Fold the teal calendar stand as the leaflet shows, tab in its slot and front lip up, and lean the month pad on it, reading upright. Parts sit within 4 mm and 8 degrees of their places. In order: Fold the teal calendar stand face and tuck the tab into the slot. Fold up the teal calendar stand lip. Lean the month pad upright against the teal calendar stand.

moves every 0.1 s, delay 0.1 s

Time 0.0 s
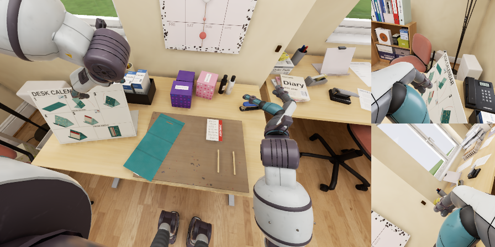C559 R574602345468517593595503532119t521486652i530630654m506630655e573656190 L419595349488582555594491534119t521513652i530370654m506370654e365487307 E513559

hold
B499498502
B496494509
B492488518
B488481527
B485475534
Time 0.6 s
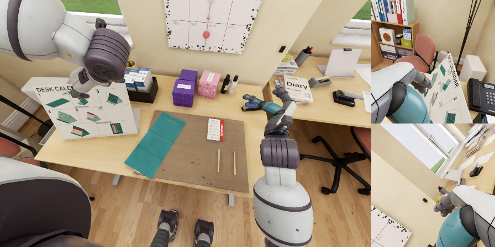C559 R574602345468517593595503532119t521486652i530630654m506630655e573656189 L419596349488583555594491534119t521513652i530370654m506370654e366487308 E513559

B483470541
B481467546
B480465549
B480464550
B480464550
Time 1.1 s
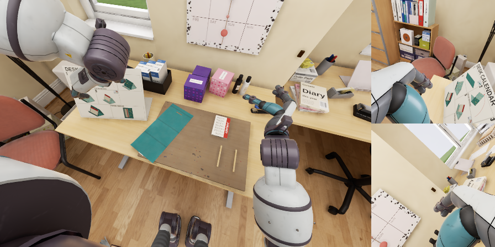C559 R574602345468517593595503532119t521486652i530630654m506630655e573656190 L419595349488582555594491534119t521513652i530370654m506370654e365487307 E513559

B480466548
B481468545
B483472540
B486476534
B489482526
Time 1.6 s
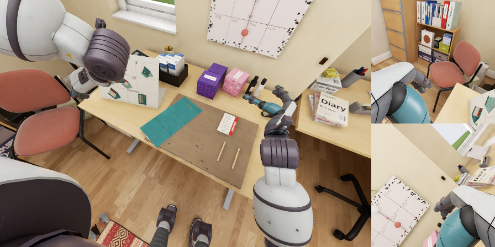C559 R574602345468516593595503532119t521486652i530630654m506630655e571656191 L419595350488582556594491534119t521513652i530370654m506370654e365487310 E513559

B493488518
B497494508
hold
hold
hold
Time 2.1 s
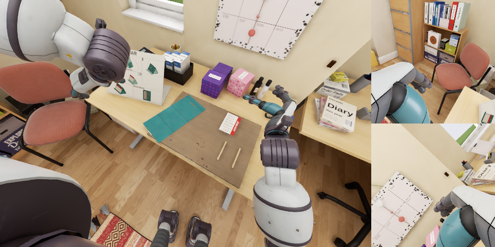C559 R574602345468517593595503532119t521486652i530630654m506630655e573656190 L419595349488582555594491534119t521513652i530370654m506370654e365487307 E513559

hold
hold
hold
hold
hold
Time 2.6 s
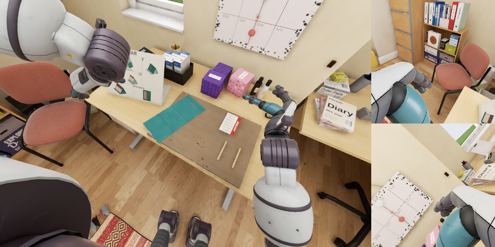C559 R574602345468517593595503532119t521486652i530630654m506630655e573656190 L419595350488582555594491534119t521513652i530370654m506370654e365487307 E513559

E498498
E488491
E478483
E477483
hold
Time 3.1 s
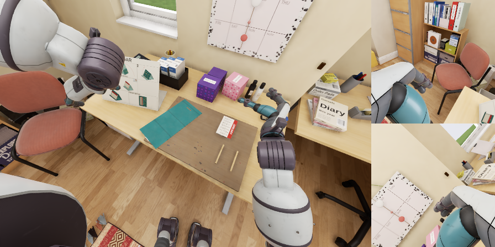C556 R566603349462517591592503538119t521486652i530630654m506630655e576657195 L411596343484582554591491540119t521513652i530370654m506370654e361488297 E510556

hold
hold
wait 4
Li499500500m500502500
Li497500500m500524498
Li494500500m500554482
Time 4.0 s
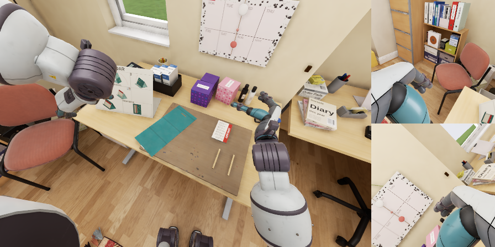C555 R563603351459517590591503541119t521486652i530630654m506630655e577657196 L409596341483582554590491542119t521514652i529370654m506371654e359488294 E508555

Li493500499m502567454
Lm503549448
Lm502521463
hold
Lm500502492
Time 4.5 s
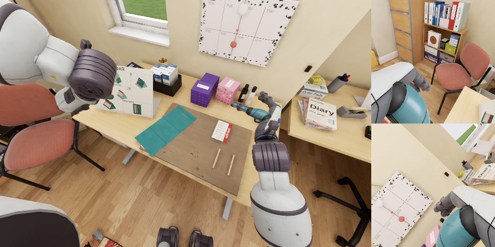C555 R563603351459517590591503541119t521486652i530630654m506630655e577657196 L409596341483582554590491542084t521514652i522374654m508445599e359488294 E508555

Lm500500494
Ri499500500m500498500
Ri497500500m500476498
Ri494500500m501446482
Ri493500499m502433454
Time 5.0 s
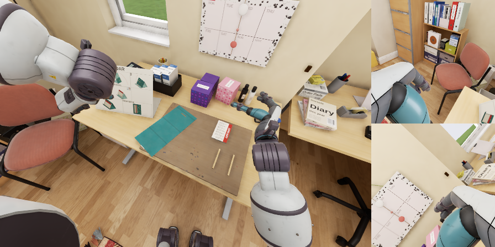C555 R563603351459517590591503541116t521486652i528629654m506615654e577657197 L409596341483582554590491542084t521514652i522375654m508445593e359488294 E508555

Rm502451448
Rm502479463
hold
Rm501498492
Ri499499500m500500494 Li499501500
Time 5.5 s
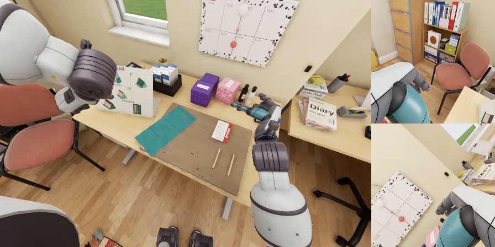C555 R563603351459517590591503541084t521486652i522625654m508555598e577657196 L409596341483582554590491542084t521514652i522375654m508445593e359488294 E508555

R498502501t500503501i499496500 L502501500498498497500t500497501i499504500
R495504502499499499500t500507501i500493500m500500498 L505502501494495492500t500493501i500507500
R491507502499498498500t500510501i500493499 L508504502490492485500t500490501i500507499
R488509503499497497500t500511501i500493499 L510506502488490480500t500489501i500507499
R485512504498497497500t500510500i500493499 L511509502486487475500t500490500i500507499
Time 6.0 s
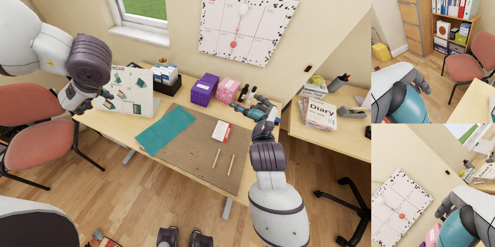C555 R560606352458519589590501543067t522497653i522614655m509554593e576657196 L412598341495591542582480554067t522503653i521386655m508445593e353492289 E508555

R482514506498496497500t500510500i500492500 L513511502485484469500t500490500i500508500
R480515506498496496500t500511500i500490500e504499503 L515514502486481465500t500489500i500510496
R480516506498496495500t500511500i500489500e506499504 L515516502488479462500t500490499i501511491
R480517506497495495500t500511500i500489500e504500504 L514519500490477461500t500490493i502510485
R479517506497495496500t500510500i500489500e503500505 L514521499492475460500t502490486i503509484
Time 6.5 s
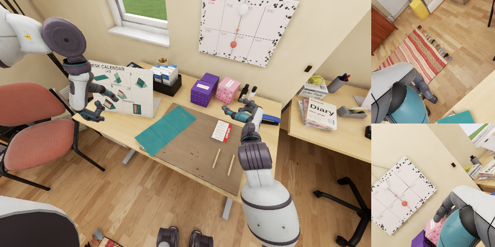C555 R550614354454525585587497549046t522511653i522600655m509554593e577657197 L422605341536589527542459581045t522489653i522401648m508445593e340509278 E508555

R479516506498495496500t500510500i501489500 L513522499493473461500t502490483i502508490
R480517506498495496500t500509500i501489500 L513524498495472463500t502494487i501504496
R481518507497495496500t500510500i501489500 L513526497496470464500t500495492i500503499
R481518507497495496500t500510500i501489500 L513526497496468466500t500495497
R480517506498495496500t500510500i501489500e503500508 L512527497496466469500e496563438
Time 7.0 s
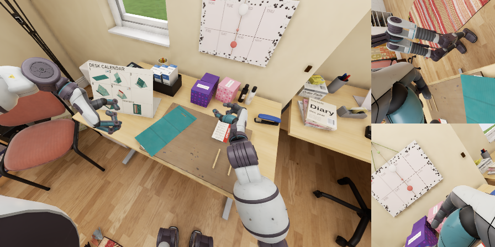C555 R539624358448533579582493557023t521526654i523584655m509554593e578657200 L431617341568556548467464588028t524476634i525411635m508445593e327543254 E508555

R481518506498496495500t500511500i501495500e503500508 L511527497495464471500e502562438
R481518506498496495500t500511500i501495500 L510527498494463474500t500501501i500502500m500500499
R481518507497495496500t500503499i501496499 L510527498492463476500t500499500i500500501m500501500
R481518507497495496500t501512496i502484495m500500497 L510526499490463479500i500499500
R482519507497495496500t500502500i500499500m500500501 L509525499487464481500i500499500
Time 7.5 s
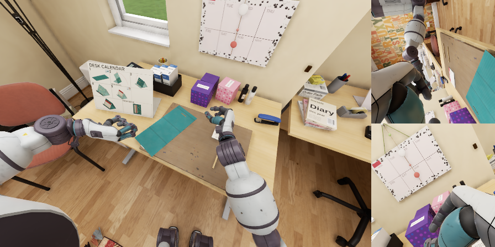C555 R528635361445542572576488564001t522540652i525570653m509554592e578658206 L436631343540536584409507540023t524473634i525412635m508446593e331579219 E508555

R482520507498495496500t500502500i500501501m500500501 L507524500484465483500
R482519507498495496500t501510497i501493497m500500499e504499511 L506525502481466485500
R482520507497495496500t499499501i499503501m500501500e504499512 L505523504478469487500
R483520508497495496500t500501500i500501500e503499512 L504522505475472489500
R484520508498496496500i499503501m500500496e503500512 L502522505473476490500
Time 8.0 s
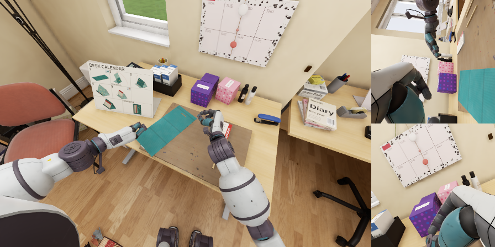C555 R518646365442549566569486571000t522545652i525570654m509555592e579658212 L437645345501563578410534474023t524472633i525411635m508446593e333585222 E508555

R485518507498496496500i500501500m500500501e503499512 L499521505473480492500e495486543
R486518505497496496500t499497501i499504501e502499511 L497519505473484493500e499495534
R488515505498496497500 L498517505473488493500e500496530
R489517505498496497500 L497518505473491492500e502497529
R490516506498496497500 L497517506474494493500e502499525
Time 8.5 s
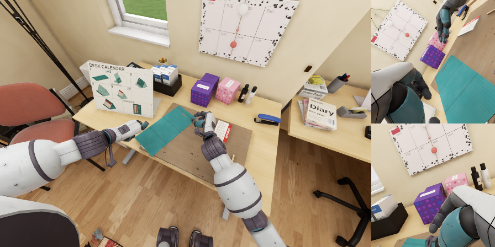C555 R511655368442555560563484576000t521543653i524573654m509555593e579658217 L436656346495591542426525437023t524472633i525411635m508446593e332582238 E508555

R490515505498497497500 L497516505475497493500e505504522
R491513505499497497500 L498515505478499493500e505505519
R491515504499498498500 L498515503485499494500
R492515504 L499515502492500497500
R494514503 L499515500
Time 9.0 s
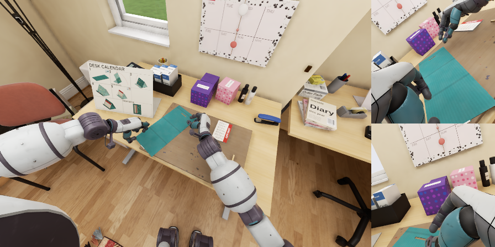C555 R506665370442559556559483579001t521543653i524573655m509555593e577658221 L435667347504600506431507428023t524472633i525411635m508446593e334585249 E508555

R495512503 L499513500
R496510503 L499511501
R497509502 L500509500
R498507502 L500507500
R498505501 L500505500
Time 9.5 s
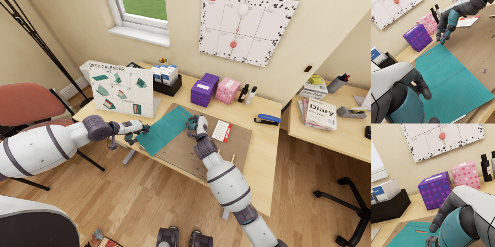C555 R504670372442559556559483579001t521543653i524573655m509555593e574659221 L434672347504600505431507428023t524472633i525411635m508446593e336588249 E508555

hold
R500501500
hold
hold
R498504497
R495509495e499501496
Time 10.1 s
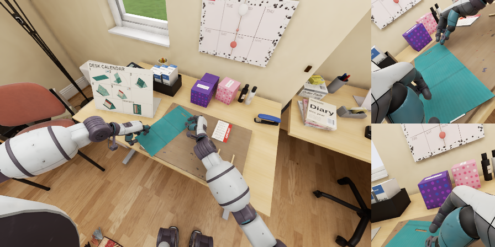C555 R503671372442559556559483579001t521543653i524573655m509555593e573659221 L434673347504600505431507428023t524472633i525411635m508446593e336589249 E508555

R493511493e498501495
R494510494e495502494
R496506496500499500500e496501496
hold
R500499501500500500500
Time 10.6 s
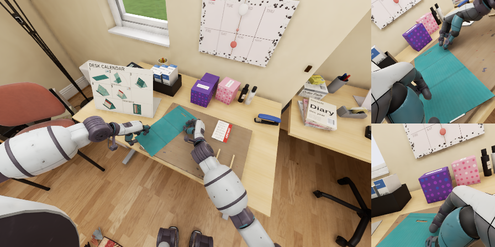C555 R501675369441559556558483579001t521543653i524573655m509555593e572659218 L434673347504600505431507428023t524472633i525411635m508446593e336588249 E508555

hold
R500500500
R500502500
R500504500
R500506500
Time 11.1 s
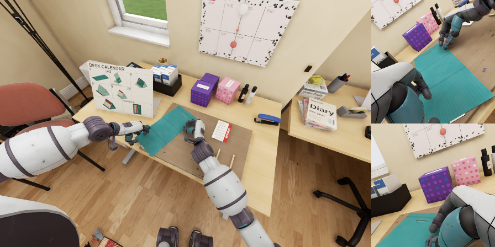C555 R501676369442559556559483579001t521543653i524573655m509555593e571659218 L434673347504600505431507428023t524472633i525411635m508446593e336588249 E508555

R500507500
R500507500
hold
Rt496498501
R499505501t495498501
Rt494497501
Rt493497500
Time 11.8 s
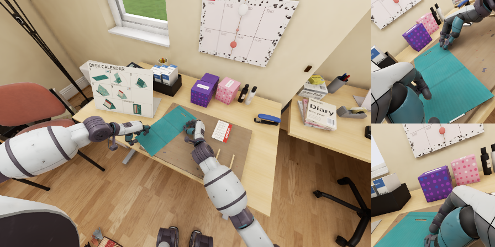C555 R501677369441558556559483579000t525545653i524573655m509555593e571659217 L434673347504600505431507428023t524472633i525411635m508446593e336588249 E508555

R500505501t492496500
Rt491496500
Rt491495500 L499501501500500499500
R500506500t490495501 L496507499501499498500
Rt490495501 L493513497503499496500
Rt489495501 L493515497504500495500
Rt488495500 L495513498504500496500
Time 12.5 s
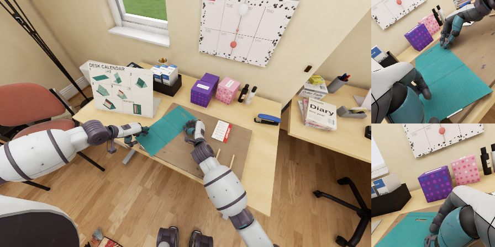C555 R501677369441558556559483579000t525544653i524573655m509555593e571659217 L433676346508599508432512428023t524472633i525411635m508446593e335588247 E508555

R500507501t488494500 L497511500504500495500
Rt487494500 L499509500505500495500
R500507500t487493500 L500506501505500496500
Rt486494500 L501504501503500497500
R500507500t486493500 L501502502502500498500
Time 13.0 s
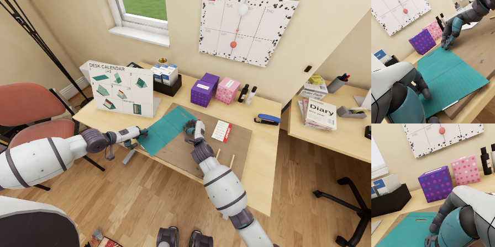C555 R501676369441558556559483579000t524544653i524573655m509555593e571659217 L432681346516597516433523429023t524472633i525411635m508446593e335588244 E508555

Rt486493500
R500507500
Rt486492500
R501507500t486492500
Rt485492500
hold
R500507499
hold
R501507499
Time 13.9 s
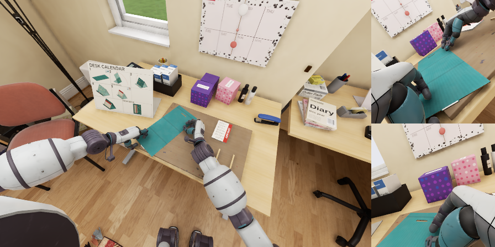C555 R500676370441558556559483579000t522543653i524573655m509555593e570659218 L432681347517597517433525430023t524472633i525411635m508446593e335588243 E508555

R501507499t485492500 L500501501
hold
L502500502
L504500505
R501507499 L505500506500500501500
L504500504
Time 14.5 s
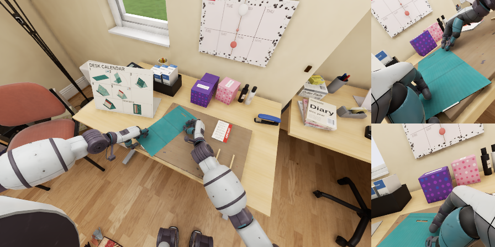C555 R501676370441558556559483579001t521543653i524573655m509555593e570660218 L433681348517597517433524430023t524472633i525411635m508446593e336590244 E508555

Rt486492500 L503496503499500501500
L502490502497500503500
L503484503494500506500
Rt486492501 L505480505491500509500
L508476508491500509500
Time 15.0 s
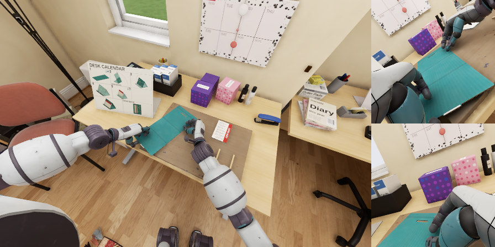C555 R501676370441558556559483579001t521543653i524573655m509555593e570660218 L434677349512598513432518429024t524473634i525411635m508446593e336590246 E508555

R501507499 L511471511494500505500m500499500
Rt487491500 L515469516495500504500
L521470521494500505500t501497498
R500508499t488490500 L525475525493500507500t502497498
Rt489490500 L527481528492500508500
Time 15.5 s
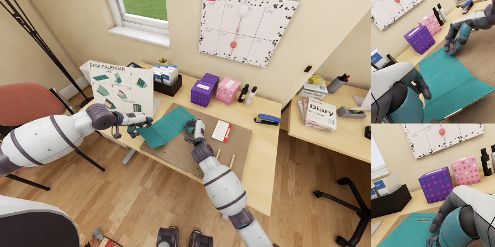C555 R501676370441558556559483579000t520544654i524573655m509555593e571660218 L441661356500600500431499428025t523473634i525411635m508445593e343597261 E508555

Rt489490500 L528488529492499508500
Rt489490500 L527495527492500508500t501498500
L521500521493500507500t500498500
Rt489490500 L513502513496500505500
Rt489490500 L500501501500500500500t500499501
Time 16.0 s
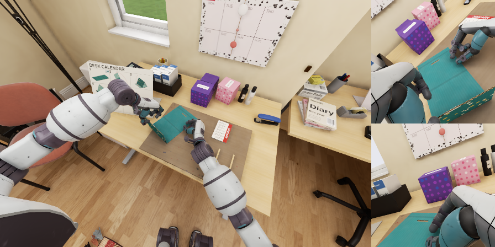C555 R500676369441558556559483579001t521543653i524573655m509555593e570659217 L453656368487598486432480429023t525472632i525411635m508445593e359608281 E508555

L487499488506500494500t500499501
L478499478509500491500
R499506498t489491501 L474500473510500491500t499500501
L473501472509500491500
L478500471507500492500t499504500i499497500
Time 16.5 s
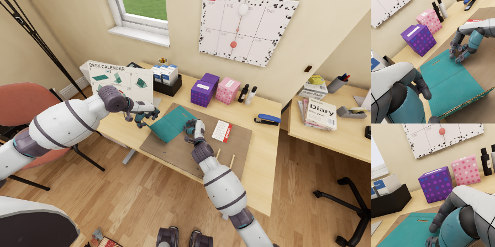C555 R501676370441558556559483579001t521542652i524573655m509555593e571659218 L446656361496600496431494428022t525471633i525411635m508445593e347600266 E508555

R500507499 L486497471505500495500t500505500i500496500
L491495471503500497500i500497500
Rt490491501 L492495471502500497500
L490497470t500503503i499498503
L487500469501500498500t498503505i498496505e483437496
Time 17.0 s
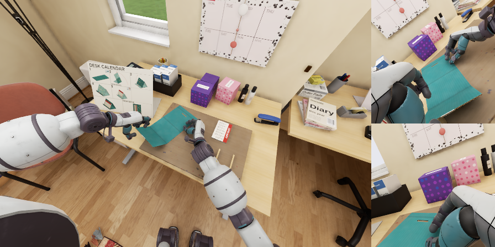C555 R501676370441558556559483579002t521542653i524573655m509555593e571659218 L438654344505600506431508428029t524476634i525408635m508445593e331574249 E508555

Rt491492501 L485503469501500498500t499502502i499498502e486425505
L482513473t498504506i499497506
L481523479t498501503i500499502
L487529486t499504507i499496507
Rt491492501 L494528494t499502504i500500501
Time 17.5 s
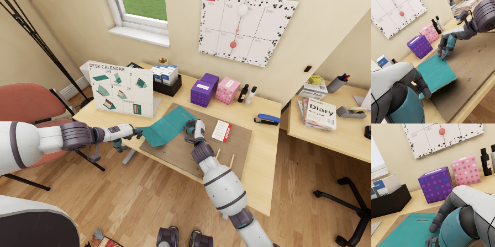C555 R501676370441558556559483579001t521542653i524573655m509555593e570659218 L429660330507599507431510428036t522481641i523403642m508445593e327551250 E508555

L498530498500500500500t499504506i498497506
L499529500t500503507i499499507
L500519500t500504507
Rt492492501 Li500497504
hold
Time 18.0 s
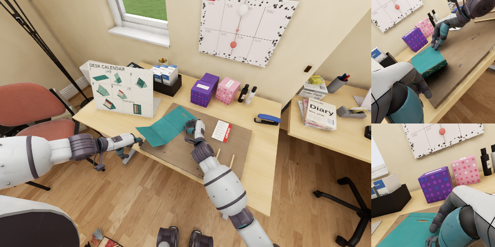C555 R501676370441558556559483579001t521542653i524573655m509555593e571659218 L429673329507599508431510428044t521487651i521400652m508445593e328563247 E508555

Li500498501
L501501503
L509502514501501499500
L519503524502501498500
Rt493492501 L523502528502501497500
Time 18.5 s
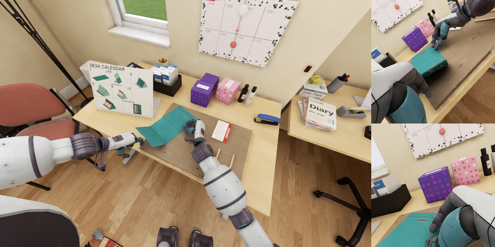C555 R501676370441558556559483579001t521542653i524573655m509555593e571659218 L430673331507599508431511428046t521487652i521397653m508445593e329567247 E508555

L522502526502501498500
L520501522502501498500
Rt493493501 L518500518503501497500
L515495516507500494500
L513490514510499490500
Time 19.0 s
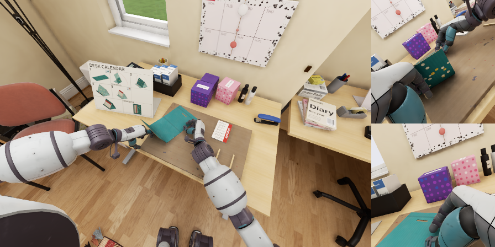C555 R501676370441558556559483579001t522542653i524573655m509555593e571659218 L442673345513598513430519431045t521487652i521397653m508445593e335586250 E508555

L512484512510500489500i500499500
L513480512510500490500t501501501i500498501
R499507500 L515478515509500492500
L517477517506500493500t500501501i500497501
L517475518505500495500i500496501
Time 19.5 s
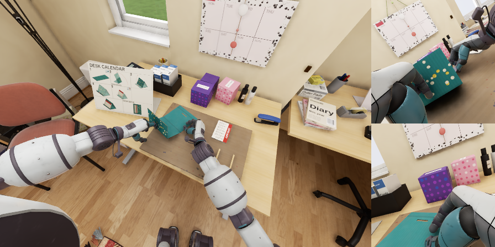C555 R501676370441558556559483579001t522543653i524573655m509555593e571659218 L449664351528592529435540435046t522488653i521398654m508445593e336590247 E508555

L515476516504500496500t500501500i500494501
L513475514503500497500t500501500
L512473513503500497500
L512471512
L513471514
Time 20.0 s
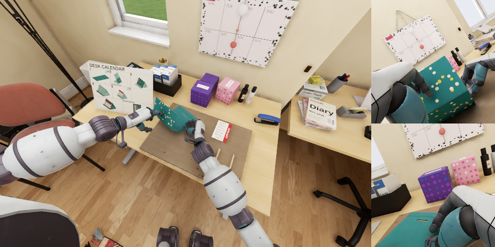C555 R501676370441558556559483579001t522543653i524573655m509555593e571659218 L458648360535587535439550439049t521489653i522393655m508445593e339594252 E508555

L517485518
L521502521i499499499
L521512522499500501500i499500499
R499507500t492493500 L518514520498500502500
L515517516497500503500
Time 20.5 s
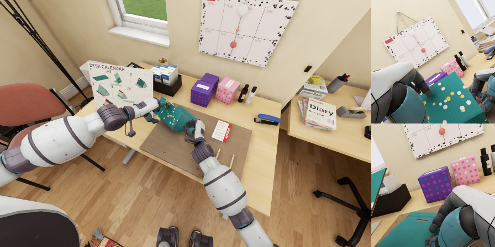C555 R501676370441558556559483579001t522543653i524573655m509555593e571659218 L468645370535587534438549438049t521489653i521394654m508445593e347603263 E508555

L512517513496500504500i501500500
L507511508i501501500
Rt492493501 L502504503
hold
Li500501500
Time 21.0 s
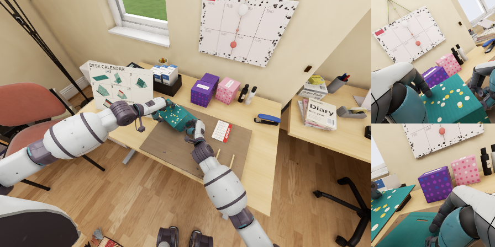C555 R501676370441558556559483579001t523542653i524573655m509555593e571659217 L472650374531590531436544437049t521489653i521394654m508445593e351607267 E508555

hold
hold
L500502501
Rt492494501
Li500501501
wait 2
Li500501500
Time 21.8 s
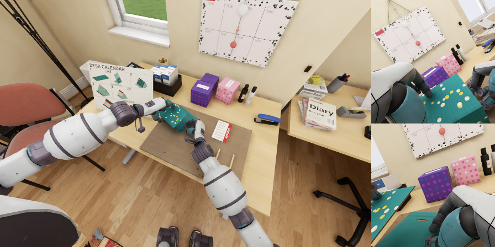C555 R501676370441558556559483579001t523543653i524573655m509555593e571659218 L472651374531590531436544437049t521489653i521395655m508445593e351607267 E508555

Rt491494501 L504503506498500502500
L513507515494500506500
L519509520491499509500
L519509520490499511500
R500508500 L516508517489500512500
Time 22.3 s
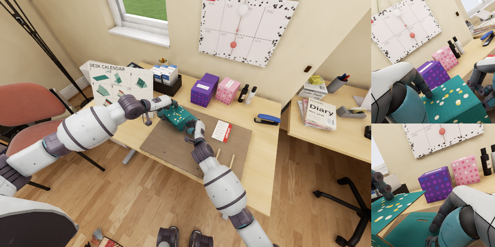C555 R501676370441558556559483579001t522543653i524573655m509555593e570660217 L477654379523595522433532433049t521489653i521396655m508445593e358610275 E508555

L514507515488500512500
R499507500t491494501 L513507513487500513500i500499499
L512508513486500514500
L511508513487500514500
L511509512487500514500
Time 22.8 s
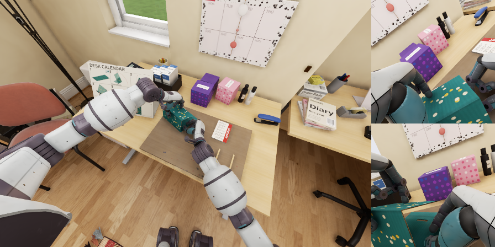C555 R501676370441558556559483579000t523543653i524573655m509555593e570660218 L483658386500600499429499429049t521489653i521395654m508445593e373611295 E508555

Rt491493501 L510510510488500513500
L509511509489500511500
L507511507492500508500i500500501
L505508505494500506500
L502505503496500504500
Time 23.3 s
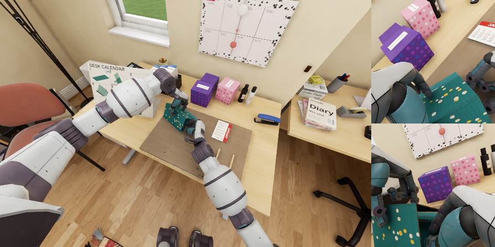C555 R501676369441558556559483579000t523543654i524573655m509555593e570659217 L487663389480596479432471432049t521489653i521394655m508445593e392610312 E508555

R499507500
L499502501500500501500
Rt491492500 Li500501500
hold
hold
L500502501
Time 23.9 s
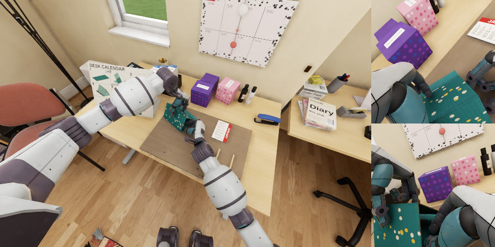C555 R501676370441558556559483579001t522543653i524573655m509555593e571659218 L487664389478595478433469433049t521489653i521395655m508445593e393610313 E508555

L500504501
hold
hold
hold
L500502501
L500504501
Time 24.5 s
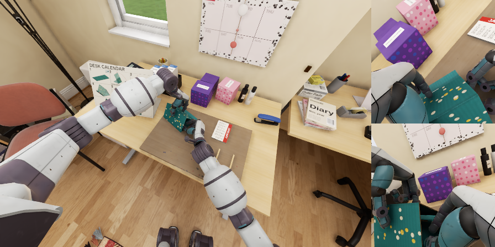C555 R501676370441558556559483579001t522543653i524573655m509555593e571659218 L487664390478595478433469433049t521489653i521395655m508445593e393610313 E508555

Rt491493501 Li500500499
hold
hold
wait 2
L500502500i500500501
L500504500
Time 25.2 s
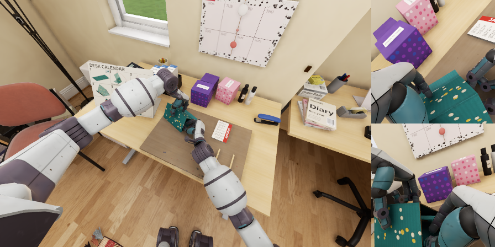C555 R501676370441558556559483579001t522543653i524573655m509555593e571659218 L487665390478595478433469433049t521489653i521395654m508445593e393610313 E508555

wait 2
Rt491493501
hold
Rt491494501 Li500501500
L500502501
L500504501
Rt491493500
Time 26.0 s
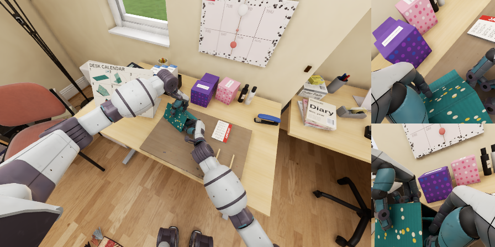C555 R501676370441558556559483579001t522543654i524573655m509555593e571659218 L487666390478595478433469433049t521489653i521395655m508445593e394610312 E508555

hold
Li501501500
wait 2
L499502500
L500504500
Rt494496501
